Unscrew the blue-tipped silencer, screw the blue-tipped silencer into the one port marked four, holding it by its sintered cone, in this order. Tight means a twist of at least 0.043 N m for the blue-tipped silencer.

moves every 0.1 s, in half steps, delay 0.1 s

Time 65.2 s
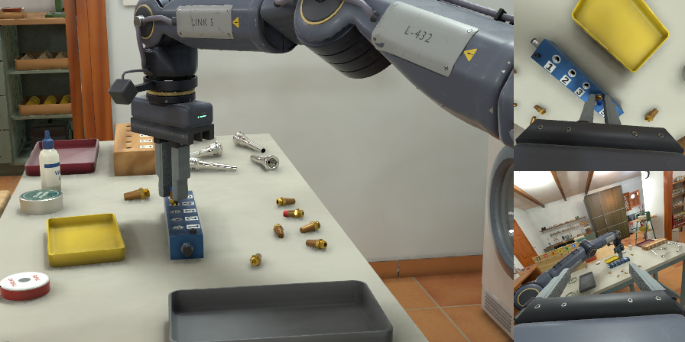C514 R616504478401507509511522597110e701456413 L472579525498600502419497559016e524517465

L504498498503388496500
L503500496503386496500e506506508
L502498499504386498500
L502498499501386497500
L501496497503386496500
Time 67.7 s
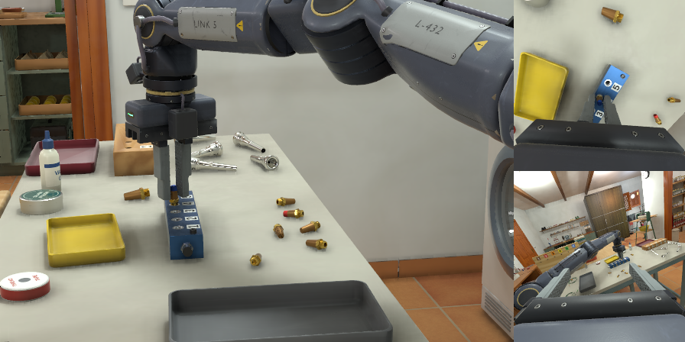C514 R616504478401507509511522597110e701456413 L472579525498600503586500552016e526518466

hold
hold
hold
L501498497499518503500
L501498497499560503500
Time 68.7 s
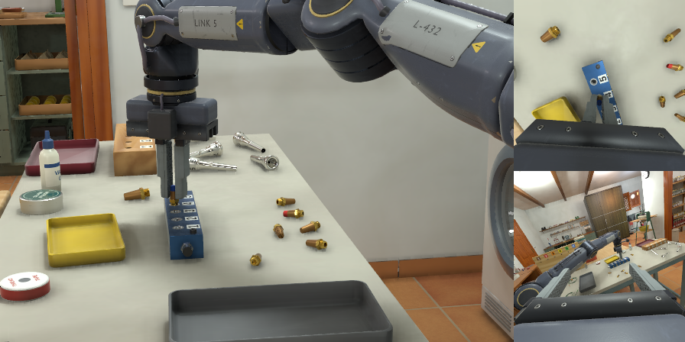C514 R616504478401507509511522597110e701456413 L472579525498600503593503463009e526518466

L498500496497614504500e500508500
L498500496497612504500
L499500498498612505500
L499500498498612505500
L499500498497610504500
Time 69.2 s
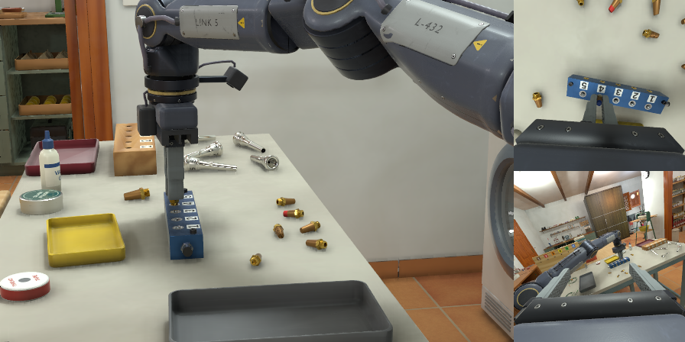C514 R616504478401507509511522597110e701455413 L472579525498600503515503401009e526517466

L499500498497612504500
L497500499499612503500
L497500499499612503500
L497500499498614505500
L499500498498612505500
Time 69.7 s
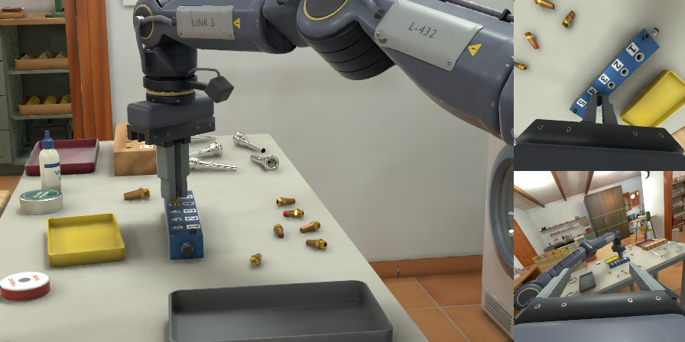C514 R616504478401507509511522597110e701455413 L472579525499600503422501438009e525517465

L500500500498612505500
L500500500499612503500e500508500
L500500500499610503500
L500500500498614505500
L500500500498614505500
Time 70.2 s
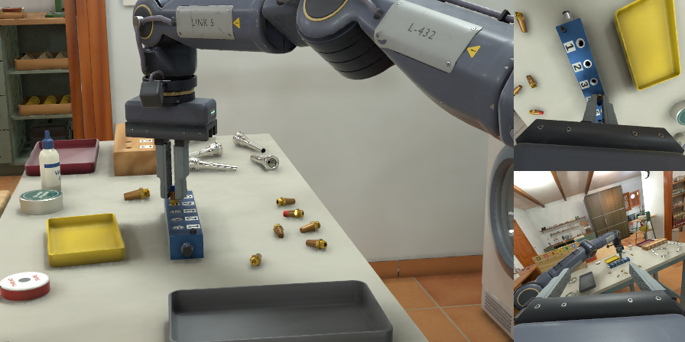C514 R616504478401507509511522597110e701456413 L472579525499600503407498535009e525517465

L500500500497612504500
L500500500499612503500
L502500499499614503500
L502500499499614503500
L502500499497614504500
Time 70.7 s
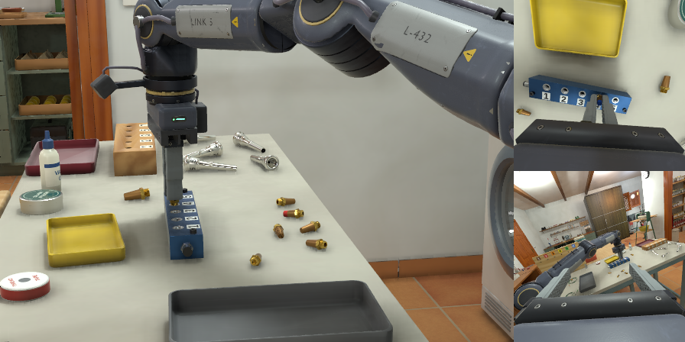C514 R616504478401507509511522597110e701456413 L472579525498600502485497599009e524517464

L502500499497610504500
L502500499499594503500
L501500497501554502500
hold
hold
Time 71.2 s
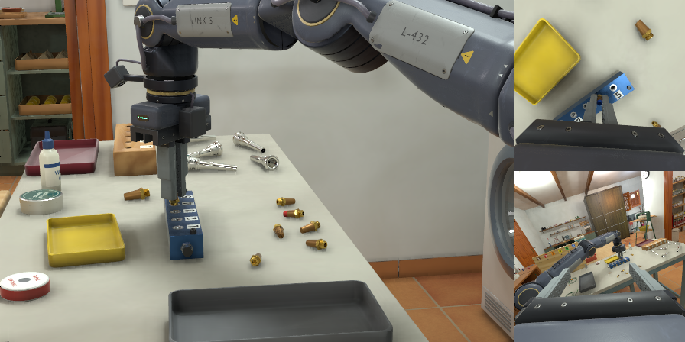C514 R616504478401507509511522597110e701456413 L472579525498600503556499583009e524516464

hold
L501500497500500500510
L501500497500500500507
hold
hold
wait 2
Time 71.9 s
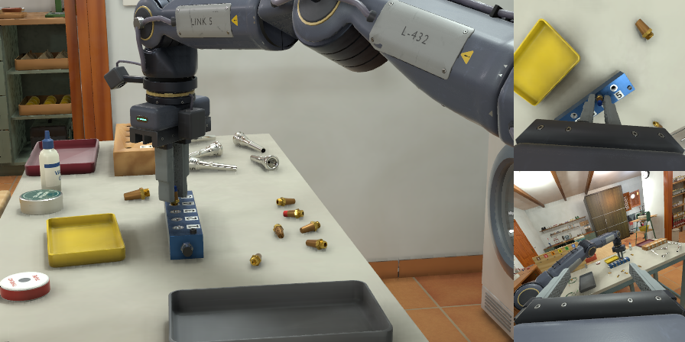C514 R616504478401507509511522597110e701456413 L472579525498600503557499582016e524515464

L502496499500482500500
L502498499501440497500e504512503
L503498496503404496500
L502498499503388496500
L502498499503388496500
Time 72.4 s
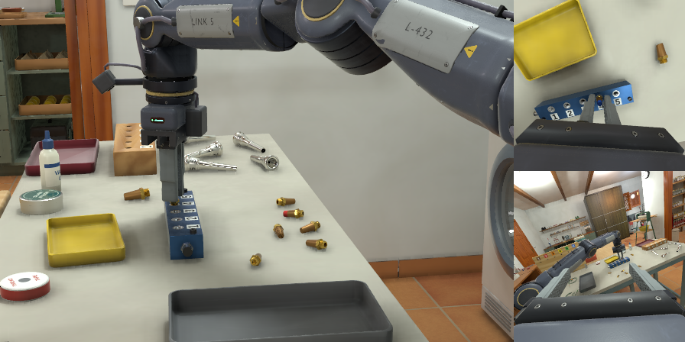C514 R616504478401507509511522597110e701455413 L472579525498600503509497600016e525516465

L501500497501390497500
L503498496501386497500
L503498496503388496500
L501496497504388498500
L501498497502386499500
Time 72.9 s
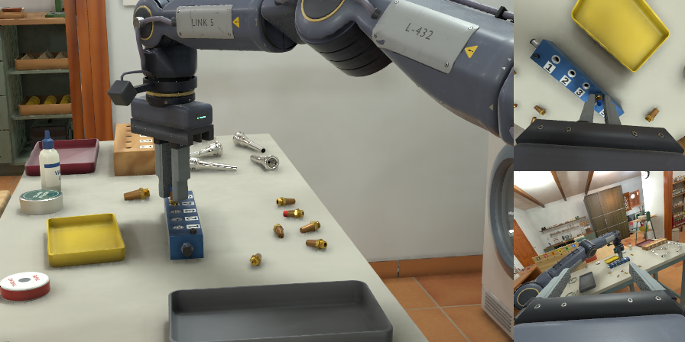C514 R616504478401507509511522597110e701455413 L472579525498600503420497559016e525516465

L501498497503386496500
L502498499503386496500e500512500
L501498497503386496500
L503500496503388496500
L501498497503388496500
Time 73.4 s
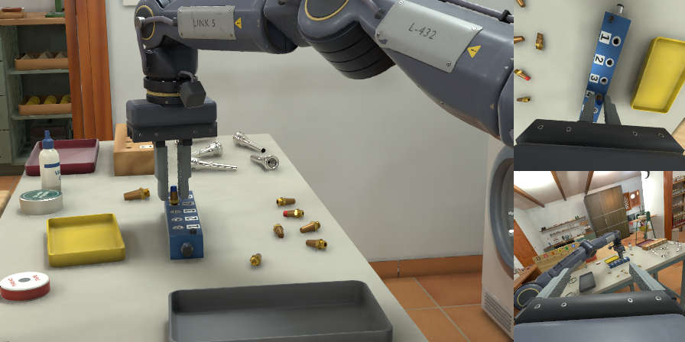C514 R616504478401507509511522597110e701456413 L472579525498600503409499460016e525517465

L501498497503386496500
L501498497503388496500
L504496498503388496500
L502498499503386496500
L501498497503388496500e504510505
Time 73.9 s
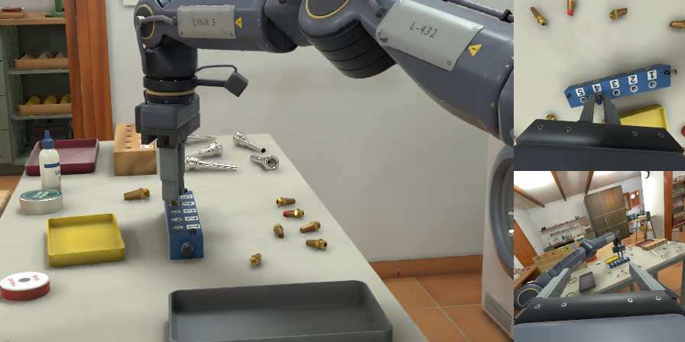C514 R616504478401507509511522597110e701456413 L472579525498600503479502402016e525517465

L501498497503388496500
L504498498503386496500
L501498497503386496500
L501498497501388497500
L501498497501388497500
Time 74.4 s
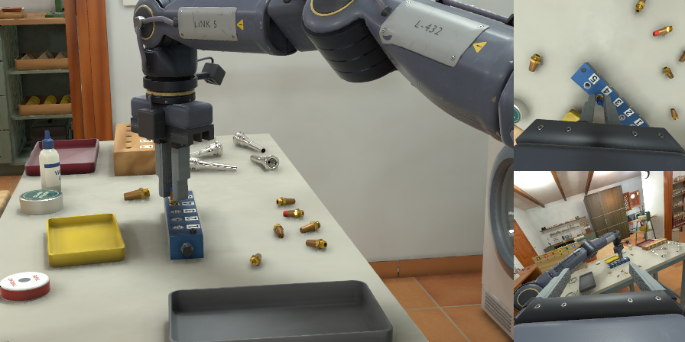C514 R616504478401507509511522597110e701456413 L472579525498600503581503441016e526518466

L502498499504388498500
L502498499504386498500
L502498499503388496500
L501498497503406496500
L501498497502448499500
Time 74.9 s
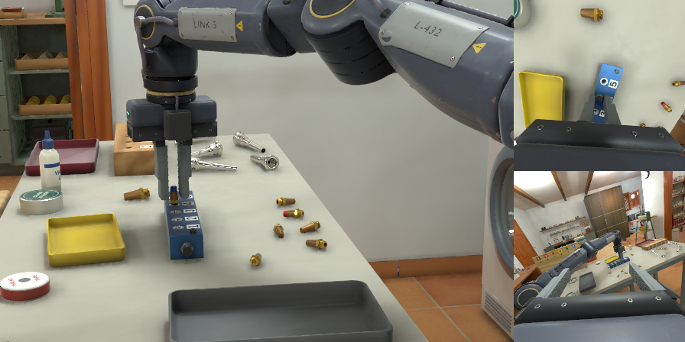C514 R616504478401507509511522597110e701456413 L472579525498600503592500539016e526518466

hold
L501498497500498500500
L501498497500500500484
hold
hold
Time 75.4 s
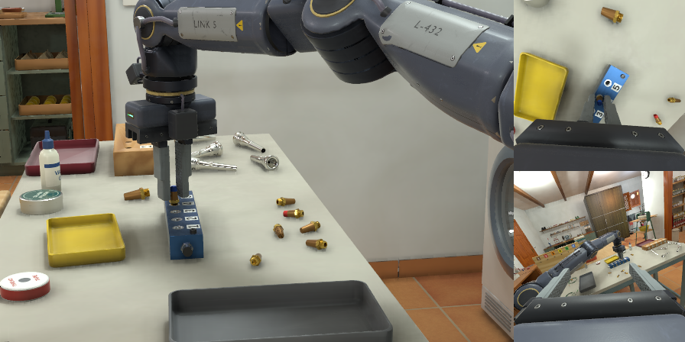C514 R616504478401507509511522597110e701456413 L472579525498600503586500551016e526518466

hold
hold
hold
L501498497498518501500
L501498497499560503500
L501498497499594503500
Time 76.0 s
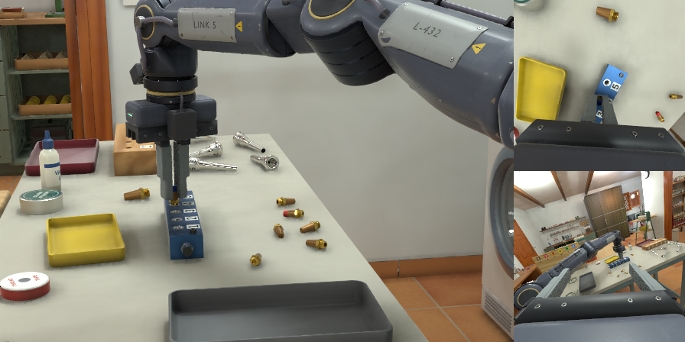C514 R616504478401507509511522597110e701456413 L472579525498600502591501541009e526519466

L501498497497608504500
L501498497497612504500e504504500
L501498497497614504500
L501498497497612504500
L498498496499610503500
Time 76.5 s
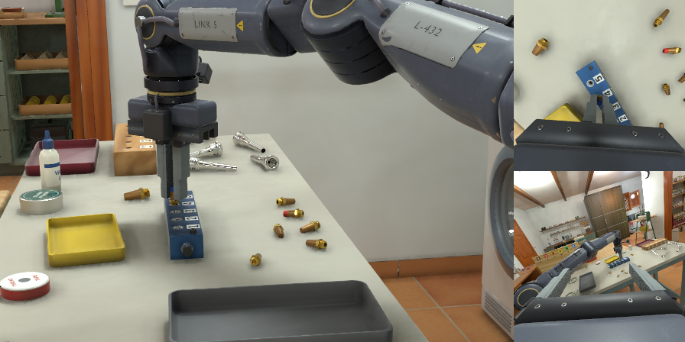C514 R616504478401507509511522597110e701456413 L472579525498600502583503445009e526518466

L498498496499612503500
L498498496498614505500
L499498498498614505500
L499500498498610505500
L499500498499610503500
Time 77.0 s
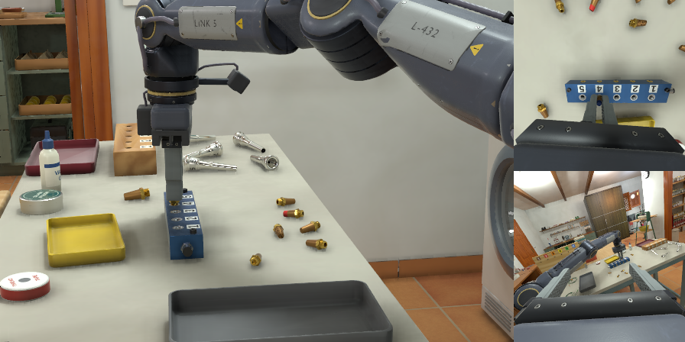C514 R616504478401507509511522597110e701456413 L472579525498600502504502400009e526517466

L499498498497614504500
L499498498497614504500e503508501
L499500498500614504500
L500500500500612504500
L500500500498612505500
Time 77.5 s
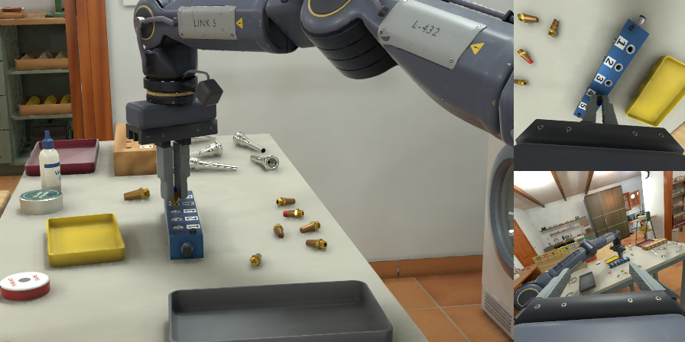C514 R616504478401507509511522597110e701456413 L472579525499600503411500455009e526517466

L500500500497614504500
L500500500497614504500
L500500500500612504500
L500500500500614504500
L500500500497612504500
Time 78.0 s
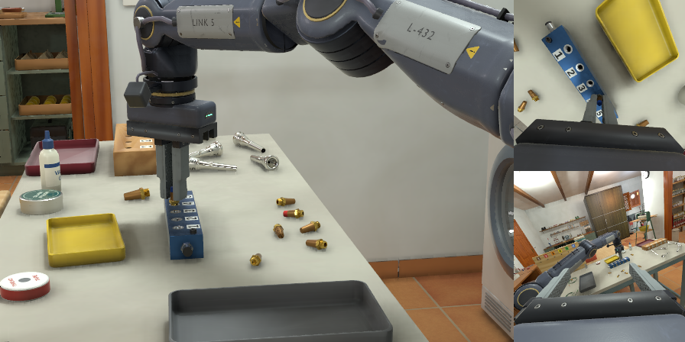C514 R616504478401507509511522597110e701456413 L472579525498600503416497555009e525516465

L500500500497610504500
L502500499499612503500
L502500499500614504500
L502500499499614503500e505502502
L502500499497612504500
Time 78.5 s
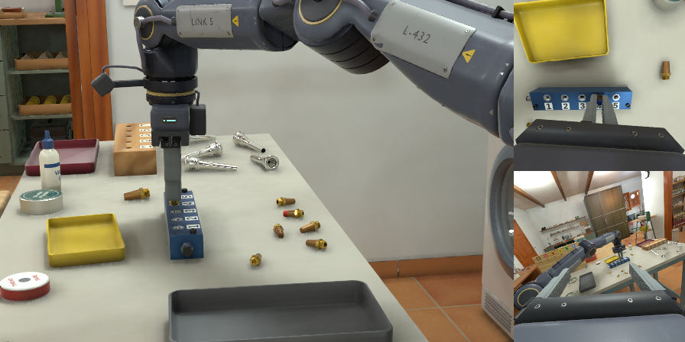C514 R616504478401507509511522597110e701456413 L472579525498600503505497600009e524516464

L502500499497594504500
L501500497499552503500
hold
hold
L501500497500500500510
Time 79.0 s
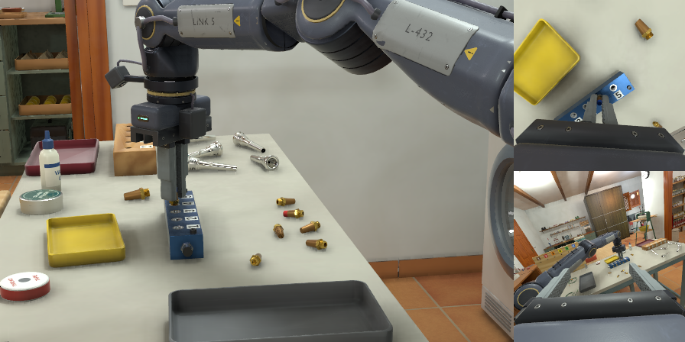C514 R616504478401507509511522597110e701456413 L472579525498600503557499582009e525516465

L501500497500500500507
hold
hold
L502498499500496500500
L502496499502462499500
L501496497503418496500
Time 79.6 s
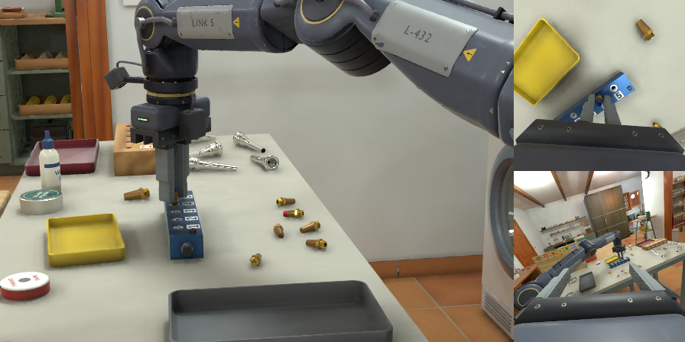C514 R616504478401507509511522597110e701456413 L472579525498600502553499585016e524516465

L503498496503394496500
L503498496503388496500
L502496499503388496500
L501498497501388497500
L501500497501388497500
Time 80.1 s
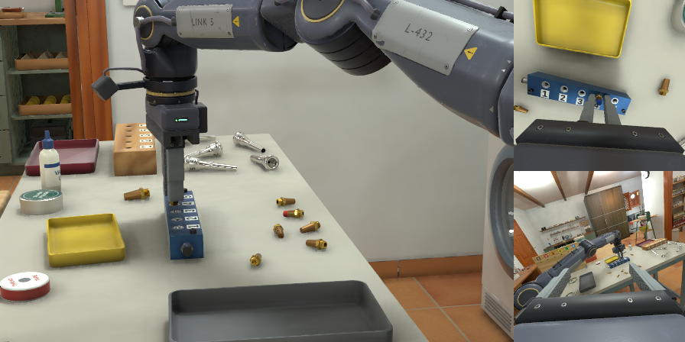C514 R616504478401507509511522597110e701456413 L472579525498600503459497591016e525516465

L502498499504388498500
L502498499503386496500
L503498496503388496500
L500500496501388497500e504510503
L504496498503386496500
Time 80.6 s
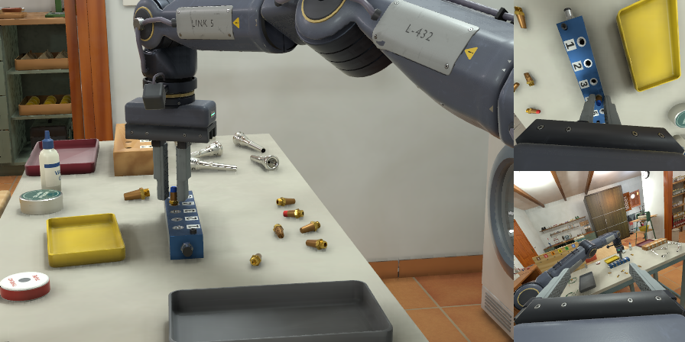C514 R616504478401507509511522597110e701456413 L472579525498600503401498511016e525516465

L501498497503386496500
L501498497503388496500
L501500497503386496500
L504498498503388496500
L502496499503390496500
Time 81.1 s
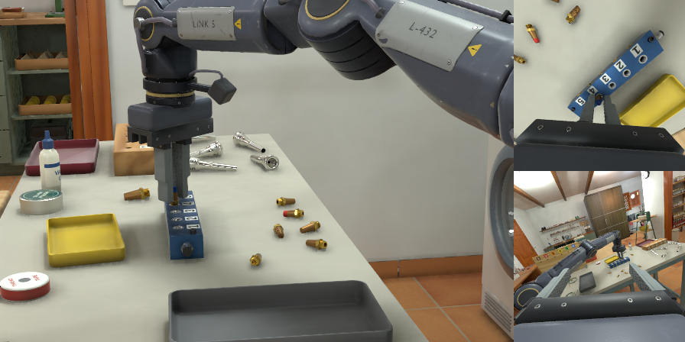C514 R616504478401507509511522597110e701456413 L472579525498600503442501419016e525517465

L501498497501388497500
L500500496501388497500
L501498497504386498500e508502507
L502496499504388498500
L504498498503388496500
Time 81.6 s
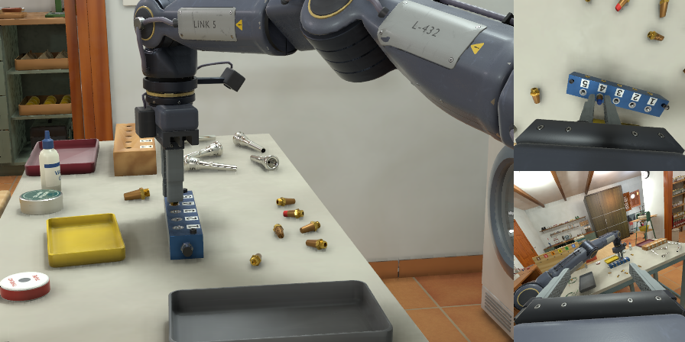C514 R616504478401507509511522597110e701456413 L472579525498600503540503408016e526518466

L501498497503386496500
L501498497503388496500
L501498497503390496500
L501498497504390498500
L501498497504386498500
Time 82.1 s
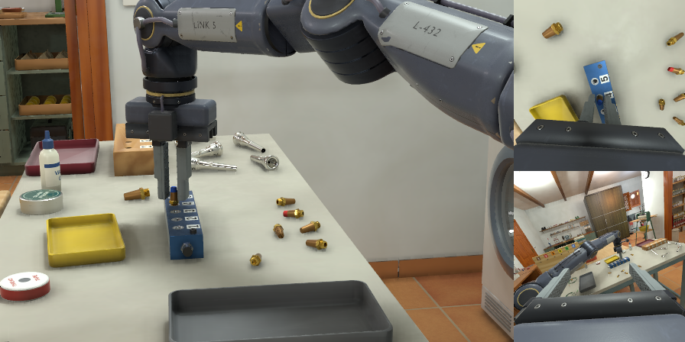C514 R616504478401507509511522597110e701456413 L472579525498600503599502488016e526518466

L502496499503388496500
L502498499501424497500
L501500497500470500500
hold
L503496496500500500484
